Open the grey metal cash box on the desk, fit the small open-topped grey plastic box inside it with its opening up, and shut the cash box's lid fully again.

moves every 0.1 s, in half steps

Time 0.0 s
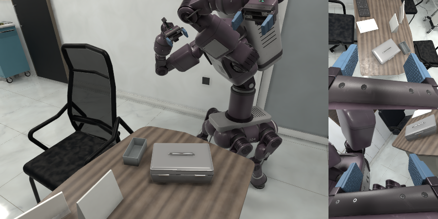C530 R524576581534517407412540475094e496647658 L572538444438554443432498573094e533531522

hold
L484504498496496492500
L458508497488490482500
L453508496488490479500e448572507
L472504498e464554485
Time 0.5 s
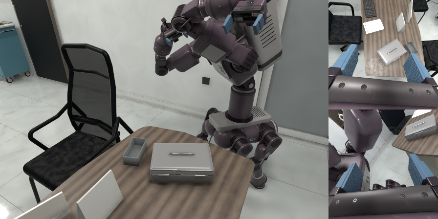C530 R524577581534517407412540475094e496648658 L564539443447557437428510569094e526541523

L500500497498498499500e484532464
L501500498498498499500e483536461
L470510498492496487500e462574473
L435524495486492475496e450608499
L419534497482492470500e448626515
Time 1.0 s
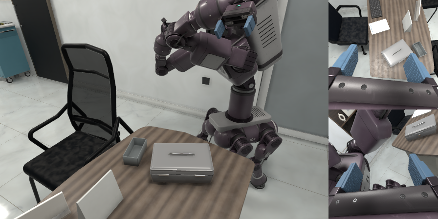C530 R524577581534517407412540475094e496648658 L556543442457557430427523564094e517558517

L420538499480494469495e458634514
L421550498480496469500e467640518
L416566497483498468500
L418574501485502470500
L424576503486504471500
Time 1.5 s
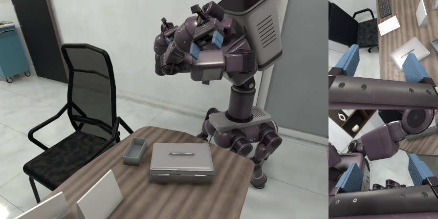C530 R524576581534517407412540475094e496647658 L535558443474555421437553557089e510594524

L433582501488506472500
L437590502491506471497
L443596504492508473500
L449598506493508475496
L458600507495508477500
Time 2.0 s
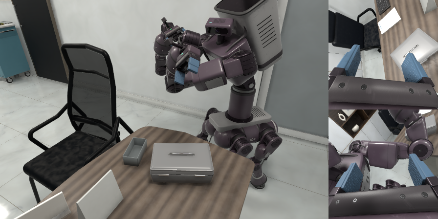C530 R524576581534517407412540475094e496647658 L519583444482554417456571555085e514624532

L465596507497508476500e543608506
L480562503500506486500e536586474
L494526498e522552459
L500500500e513528458
L494526505499504494500e523542477
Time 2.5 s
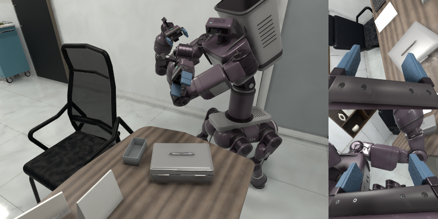C530 R525576581534517407412540475094e496647658 L516593445484554418464575556085e522643528

L487572505500506486500
L485576507502506484500e540566506
L492536504e530546475
Le523530450
L501498498e523526443
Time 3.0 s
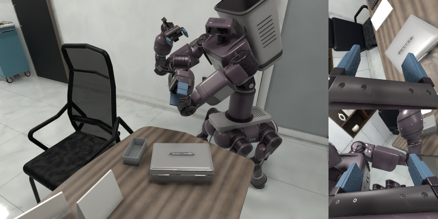C530 R525576581534517407412540475094e496647658 L514604446486556418472577557085e530656523

L500502500500502500500e524524441
L497522500501504496497e526530470
L497564505502506487500e539546511
L494578508503506485500e547552521
L495548507e538538495
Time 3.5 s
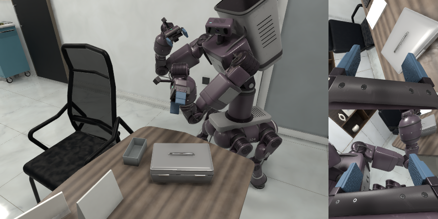C530 R524576581534517407412540475094e496648658 L512617447488558419480578559085e540666518

L499512502e523518467
L502502501500500500500e519512462
L502538504502504494500e530526496
L503582510504508483500e554548517
L508606516507508480500e572558527
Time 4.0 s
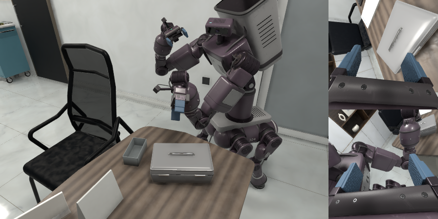C530 R524576581534517407412540475094e496648658 L513628448490560421488578561082e548673515

L514608518507508480500
L517596517507506483500
L518582516508506486500
L520572514506504487497
L520566514505504489500
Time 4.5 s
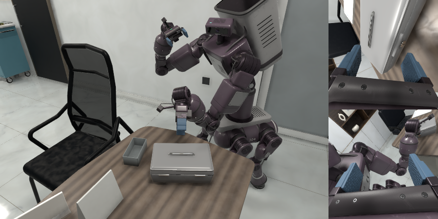C530 R524576581534517407412540475094e496647658 L518651452494566425502575566082e565684523

L512544511505502493497
L505518503502502497500
hold
hold
hold
hold
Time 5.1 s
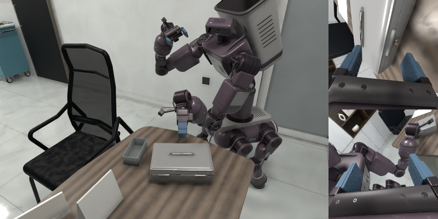C530 R524576581534517407412540475094e496647658 L519655453495567426505574567079e569686525

L497510483500498500500e509504474
L493520465e514506463
L491526457
L492522463
L495516469
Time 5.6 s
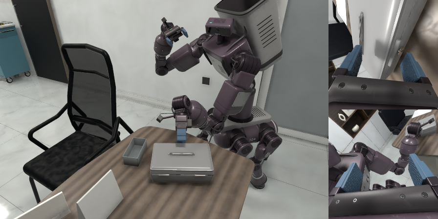C530 R524576581534517407412540475094e496647658 L517659446496567426504574567079e571687519

L499512474
L500498483502500501500
L500482490504498501491
L500456490510498500500
L499438487516500499483
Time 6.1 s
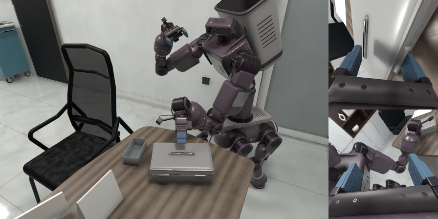C530 R524576581534517407412540475094e496647658 L517657441496570429504572570080e567685515

L499424480522500501500
L500426473524500500484e415440454
L498432464530500499500e403426468
L497440459534498497491e386404488
L498444454536498498500e377382501
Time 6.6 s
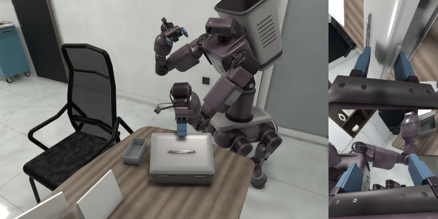C530 R524576581534517407412540475094e496647658 L517639434497585448504552585046e543667506

L498452452537500499500e386368498
L498458447538500498500e405364482
L496460443537500497500e427362465
L497468439536500498500e450372450
L496474436534500500500e470382439
